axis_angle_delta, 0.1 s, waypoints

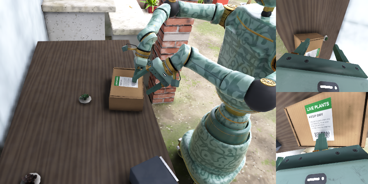R 613 -59 93, 25 22 -94, -15 -95 -26, 0. L 620 96 182, 71 -14 -69, 68 -15 72, 80. Base. Camera 825 758 721, -21 -74 -64, -97 21 8

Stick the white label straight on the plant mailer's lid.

right position: 0.0 0.0 2.0; rotation: 0.30 0.08 -0.95 0.6
left position: -0.1 0.0 0.1; rotation: -0.64 0.76 -0.15 0.1
base: -0.1 0.0 0.0
